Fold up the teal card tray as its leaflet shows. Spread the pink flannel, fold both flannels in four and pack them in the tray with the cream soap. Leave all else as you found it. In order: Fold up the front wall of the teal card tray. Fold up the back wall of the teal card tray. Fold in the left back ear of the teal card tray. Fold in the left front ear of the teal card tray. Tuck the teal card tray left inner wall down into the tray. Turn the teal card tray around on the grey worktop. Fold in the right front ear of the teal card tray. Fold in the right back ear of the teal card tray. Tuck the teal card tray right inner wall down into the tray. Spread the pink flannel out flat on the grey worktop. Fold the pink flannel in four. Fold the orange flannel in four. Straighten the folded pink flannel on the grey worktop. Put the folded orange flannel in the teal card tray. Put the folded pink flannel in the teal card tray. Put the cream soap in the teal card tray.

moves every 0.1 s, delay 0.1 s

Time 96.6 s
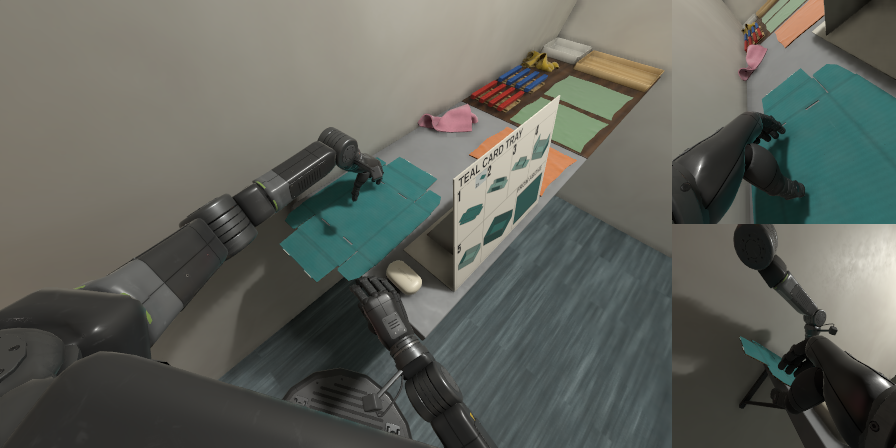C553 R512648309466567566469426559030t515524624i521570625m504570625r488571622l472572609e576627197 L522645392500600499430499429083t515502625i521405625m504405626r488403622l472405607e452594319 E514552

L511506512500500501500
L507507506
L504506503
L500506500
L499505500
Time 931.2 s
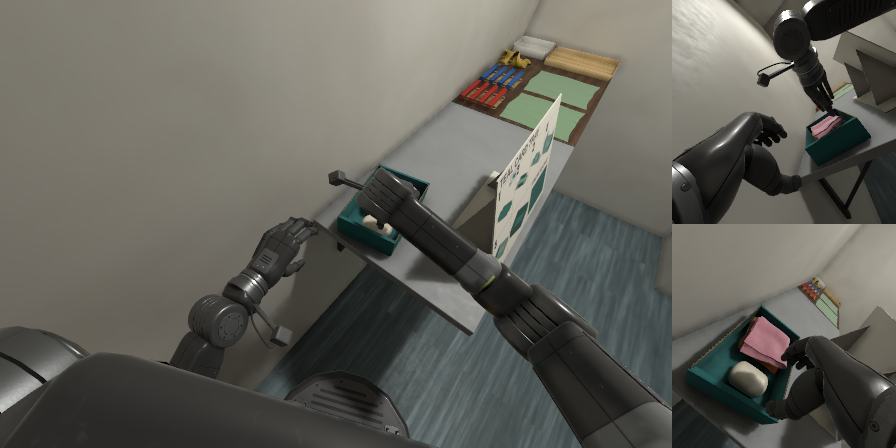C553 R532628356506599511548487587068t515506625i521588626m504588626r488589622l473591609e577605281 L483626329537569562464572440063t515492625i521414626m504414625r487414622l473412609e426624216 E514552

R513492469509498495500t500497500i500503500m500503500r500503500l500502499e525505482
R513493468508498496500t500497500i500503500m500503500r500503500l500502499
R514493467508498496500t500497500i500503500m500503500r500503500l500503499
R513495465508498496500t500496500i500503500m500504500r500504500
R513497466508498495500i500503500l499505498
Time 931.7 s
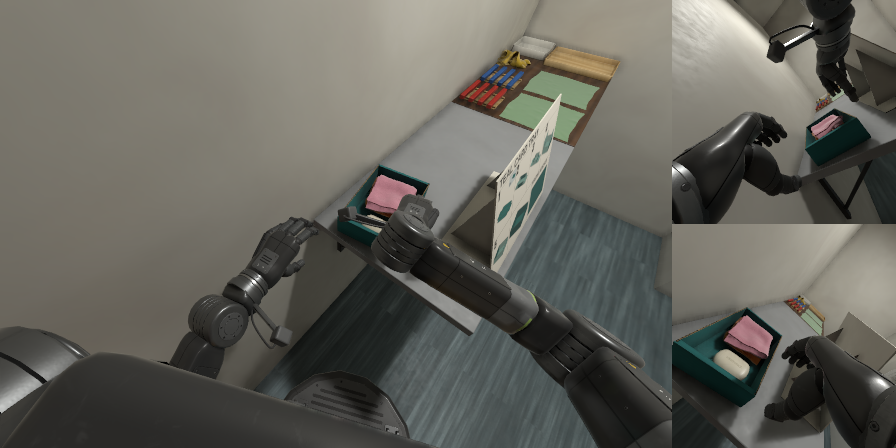C553 R538624341513595527543470585076t515501625i521593626m504593626r488593622l473592608e589608272 L483626329537569562464572440063t515492625i521414626m504414625r487414622l473412609e426624216 E514552

R512498467508498495500t500496500i500503500m500504500r500503500l499504498
R512500467508497496500r500502500e522501477
R511501467508498496500t500497500i500503500m500503500r500503500l500503499e521500477
R511503467509498496500e520500475
R510503467509498496500t500497500i500503500m500503500r500503500l499504498e517502472
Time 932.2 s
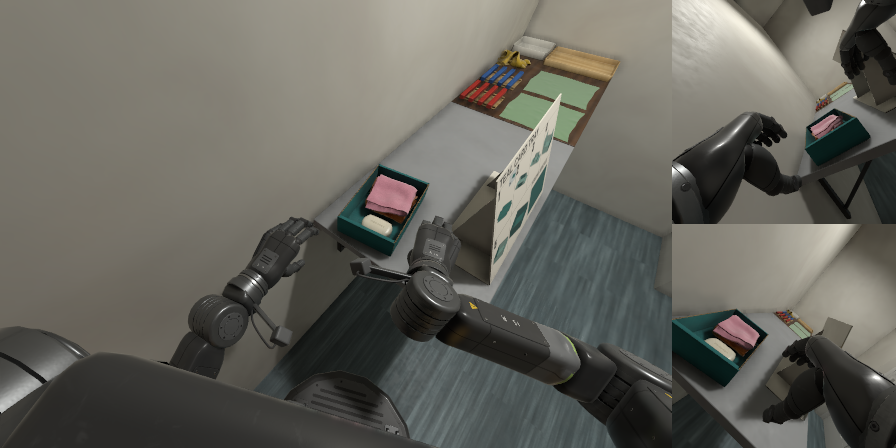C553 R544623325518589541536455582087t515496625i521597626m504598626r488598622l473596607e600609260 L483626329537569562464572440063t515492625i521414626m504414625r487414622l473412609e426624216 E514552

R510505466509498496500e514508463
R509505467509498496500i500502500m500502500r500503500l500502499e511511457
R507506473507498497500e508509461
R505505480505498497500e506505470
R503503491503499498500e503503483
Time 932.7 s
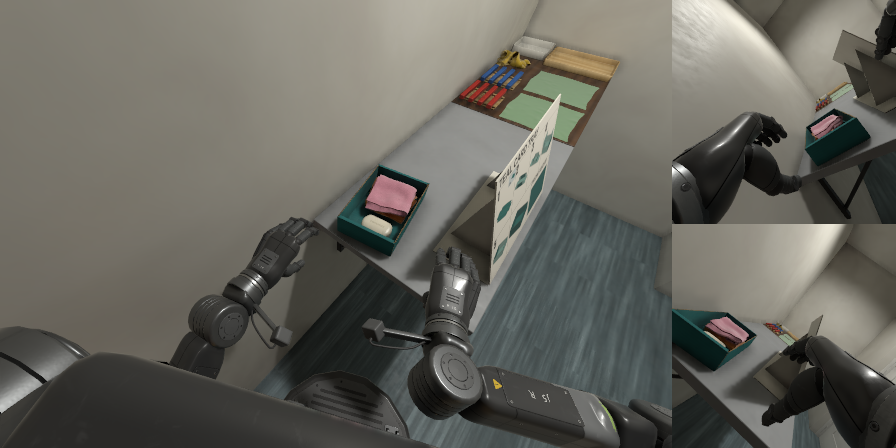C553 R549625309522581555530441575093t515493624i522602626m504601626r488602622l472601604e606613243 L483626329537569562464572440063t515492625i521414626m504414625r487414622l473412609e426624216 E514552

hold
hold
hold
hold
hold
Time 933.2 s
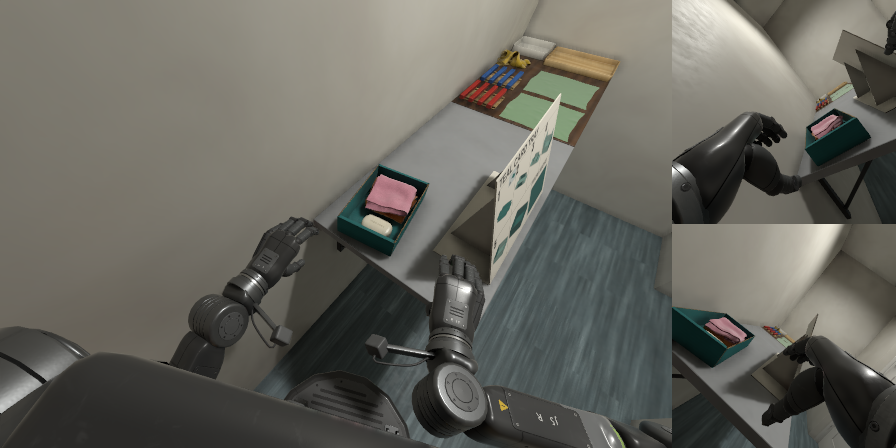C553 R549625307523579557529438573093t515493625i522601626m504601626r488602622l472601604e607613239 L483626329537569562464572440063t515492625i521414626m504414625r487414622l473412609e426624216 E514552

hold
hold
R499500502
hold
hold
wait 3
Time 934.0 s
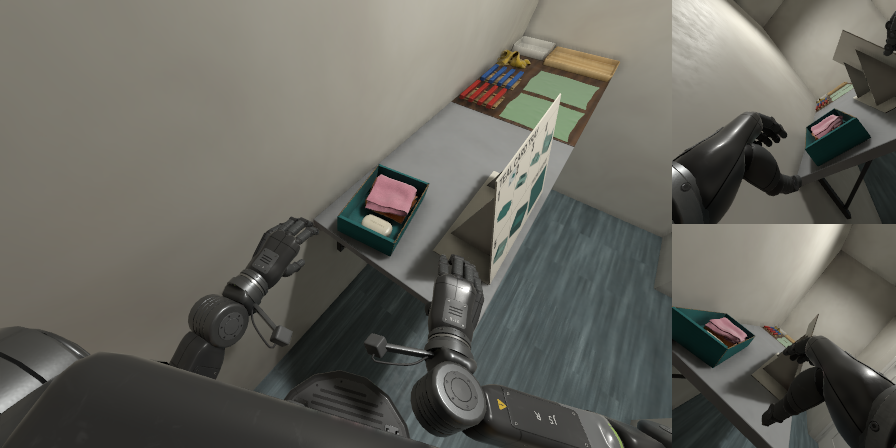C553 R549625307523579557529438573093t515493625i522601626m504601626r488602622l472601604e607613239 L483626329537569562464572440063t515492625i521414626m504414625r487414622l473412609e426624216 E514552

hold
hold
hold
hold
hold
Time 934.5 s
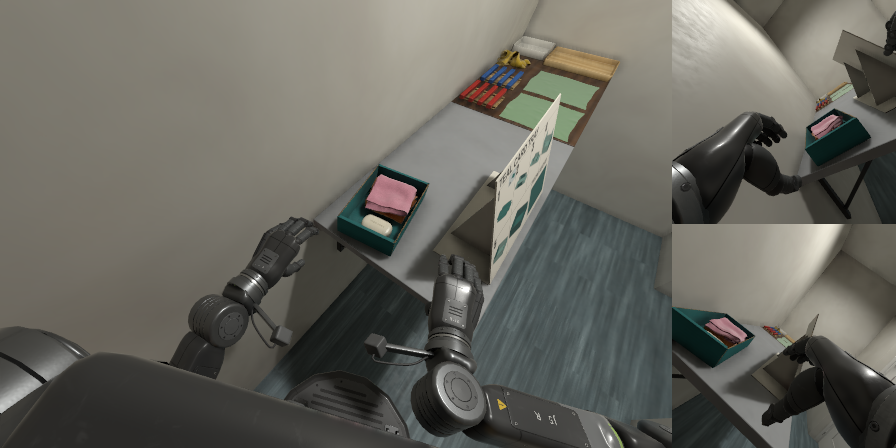C553 R549625307523579557529438573093t515493625i522601626m504601626r488602622l472601604e606613239 L483626329537569562464572440063t515492625i521414626m504414625r487414622l473412609e426624216 E514552

done
